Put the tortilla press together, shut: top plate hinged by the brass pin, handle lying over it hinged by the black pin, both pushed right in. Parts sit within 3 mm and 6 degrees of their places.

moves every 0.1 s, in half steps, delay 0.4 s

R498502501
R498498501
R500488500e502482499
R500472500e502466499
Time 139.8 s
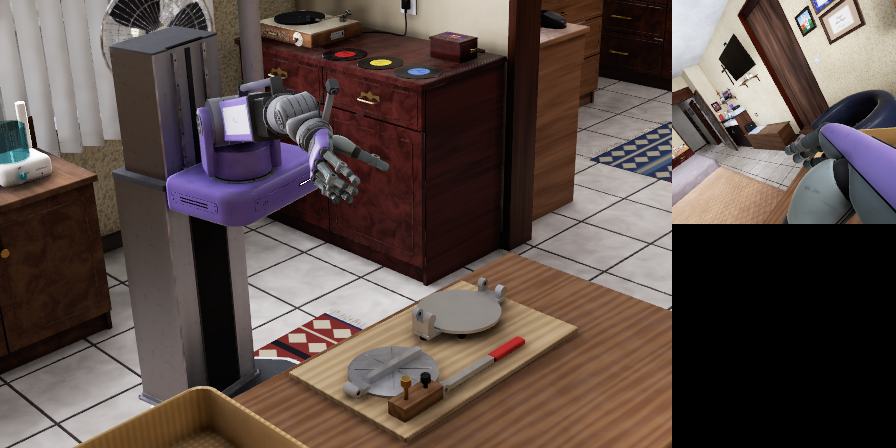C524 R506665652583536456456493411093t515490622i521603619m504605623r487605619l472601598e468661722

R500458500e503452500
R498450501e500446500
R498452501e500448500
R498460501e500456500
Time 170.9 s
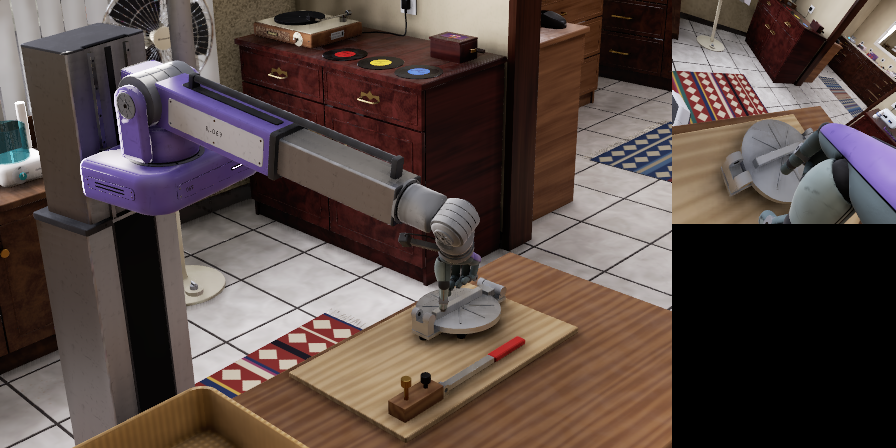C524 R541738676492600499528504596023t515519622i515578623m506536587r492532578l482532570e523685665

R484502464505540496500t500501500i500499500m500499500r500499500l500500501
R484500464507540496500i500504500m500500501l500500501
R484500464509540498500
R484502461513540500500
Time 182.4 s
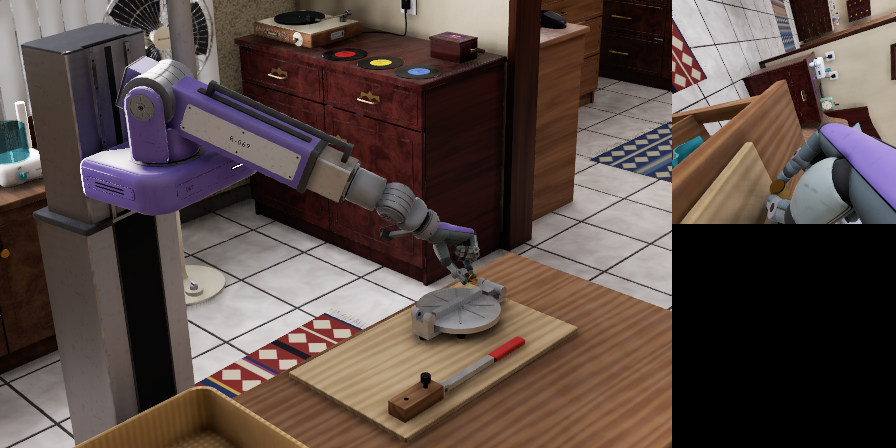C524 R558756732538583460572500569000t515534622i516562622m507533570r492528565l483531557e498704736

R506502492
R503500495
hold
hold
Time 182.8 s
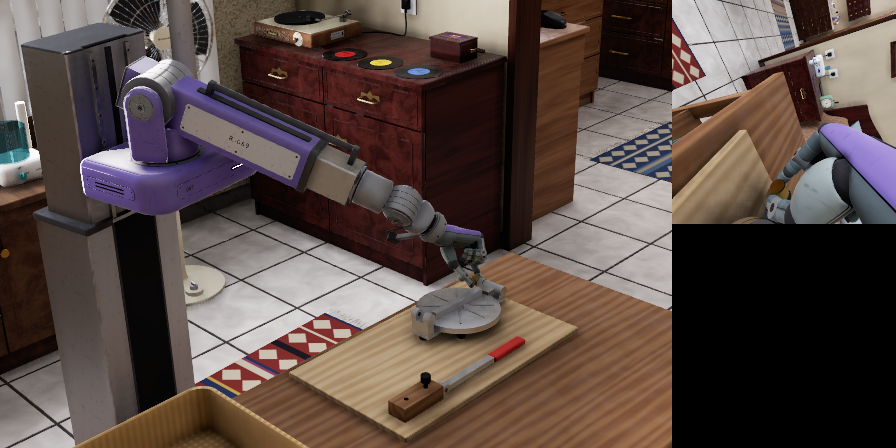C524 R562756729538583460572500569000t515534622i516562622m507533570r492528565l483531557e502704733

hold
R499502498t500505498i501496499r500500499
Rt499500500i500499500r500500499l499500500
Rt500499500i500501500r499500500l499500500
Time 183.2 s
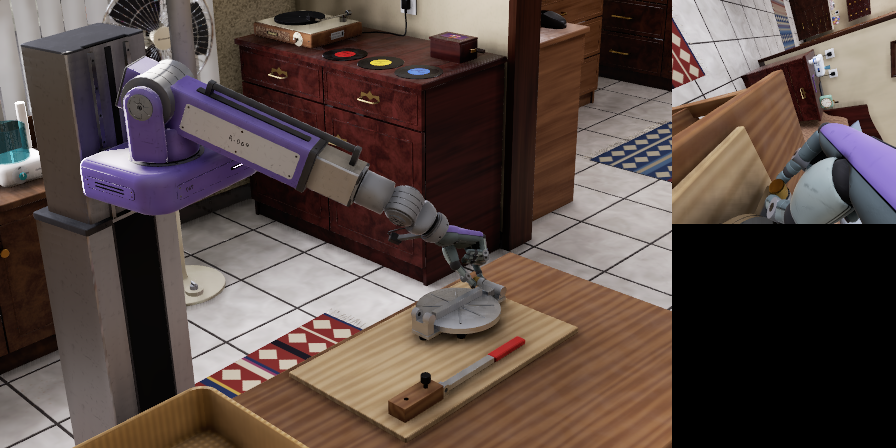C524 R562756728538583460572500569000t516534622i516562622m507533570r492528565l483531557e503704733

Rr499500500l501500500
Rt500499500i500501500r501500500l501500500
Rt500499500i500501500r501500500
Rt500497500i500503500
Ri500502500
Rt500496500i500503500m500500503r499500503l500500505
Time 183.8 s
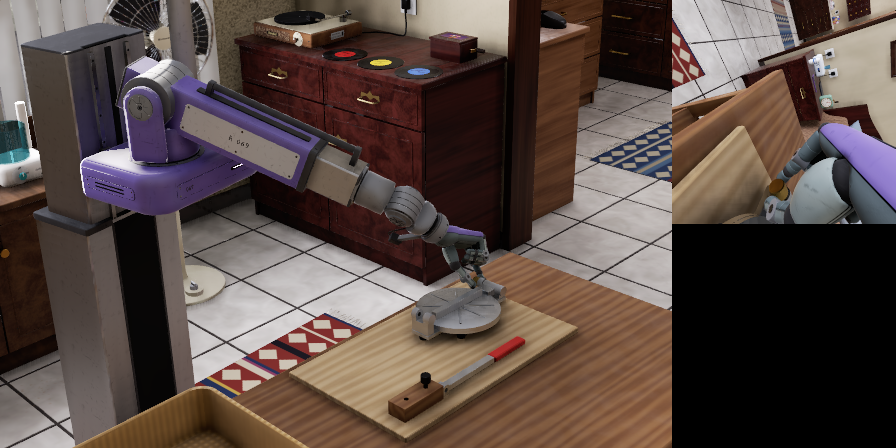C524 R562756728539583460572500569001t516532622i516564622m507533570r491528565l482531556e503704733

Rm500501510r499501506
R497498500t499498499i499502500m500501507l500501509
R496494501m499502510l500501505
R494484502500502500500m499502507r500501503
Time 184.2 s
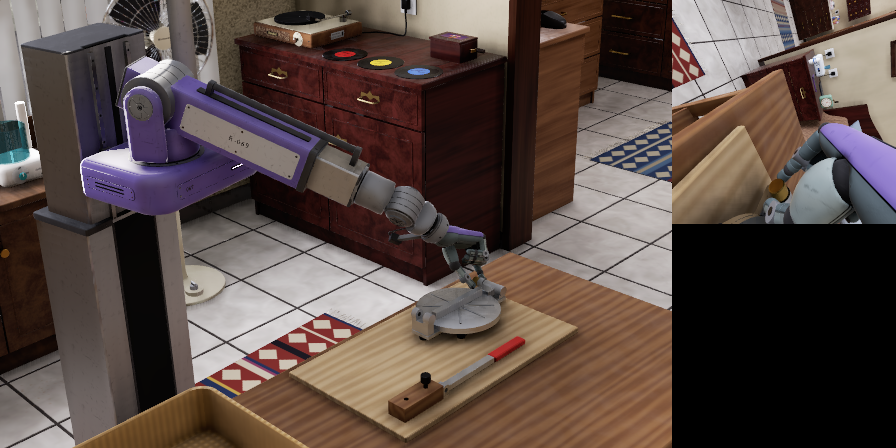C524 R562756728539583460572500569005t516530622i516565623m507533570r493528565l483531556e503704733

R491472502501504502500m499502507r500501503l500500502
R492458496504506502500m500501503r500501503l500500502
R494446489508512504500m500501502r500501503l500501502
R496440480509516505500r500501503l500501502
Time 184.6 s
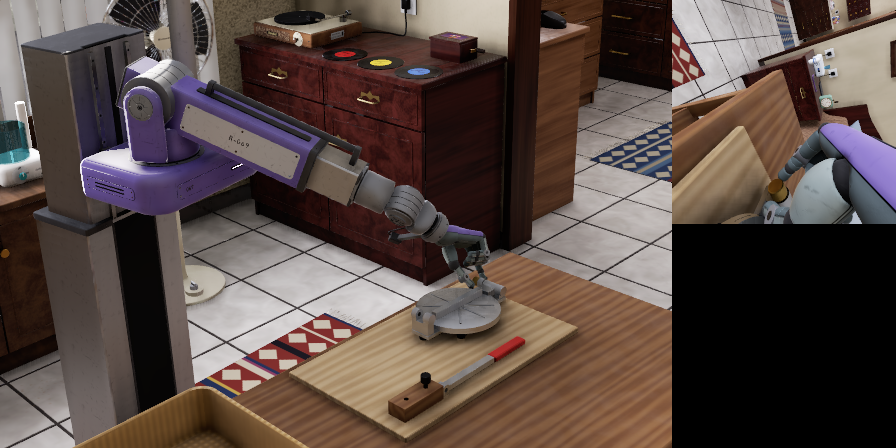C524 R562756728539583460572500569009t515527622i515568623m507534579r492529572l483531564e503704733

R497444474511520507500m500501501l500501505
R497456474511518507500
R499472480508514504500
R500486487504508502500
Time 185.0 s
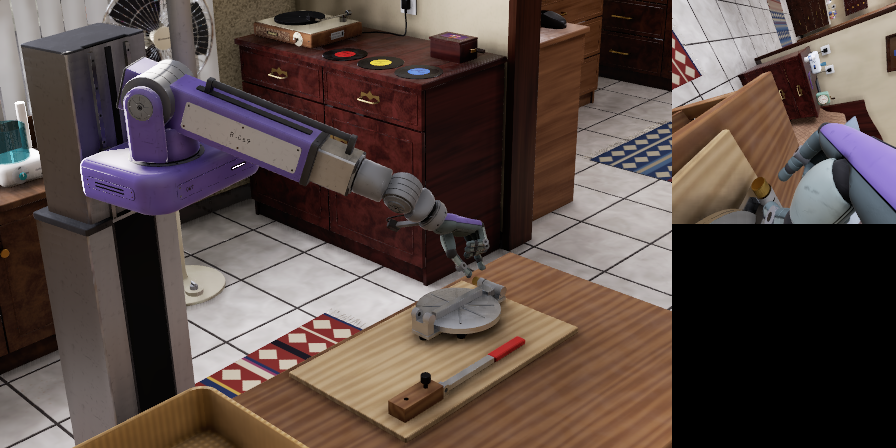C524 R561748728535585460575499566010t515527622i515568623m506535585r492531575l482531566e501697733

R498496494503504500500
hold
R497500500
hold
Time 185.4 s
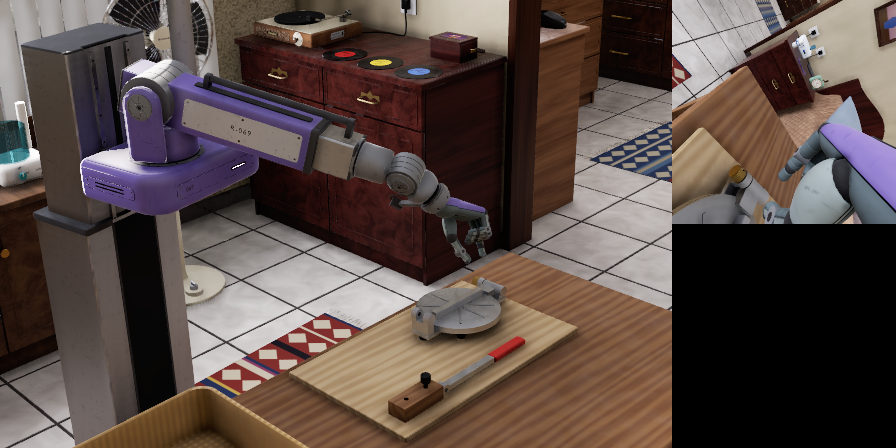C524 R561739723527589463582498556011t515527622i515568623m506536586r492531578l482532570e503688730

Ri500501500
Rt500496502i500506501m500502504
Rt500485502i500517500m499512519
Rt500473502i505527499m498538534
Rt500471500i506525497m500559531
Rt500477498i504519496m501548516
